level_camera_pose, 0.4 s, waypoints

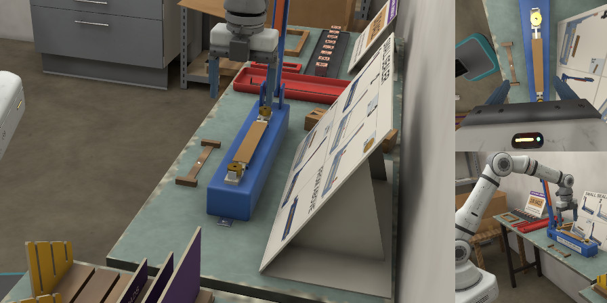R 41 432 1022, 0 100 1, 97 0 -26, 91. Base. Camera 592, 2 47 88, 100 -4 0
R510608505500600501597500474091 B500500500

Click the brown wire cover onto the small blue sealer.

R487599510500600501597500474110
